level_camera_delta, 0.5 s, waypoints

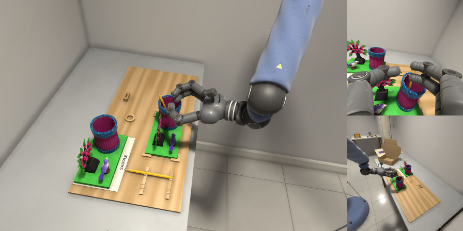R 31 529 566, -90 22 38, 35 -20 92, 19, tips 0 -22 159, 15 20 160, -15 20 160. Base. Camera 1469, 5 72 69, 100 -7 0

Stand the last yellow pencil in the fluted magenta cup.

R448477392473495442501t500500500i500500500m500500500 B500500499
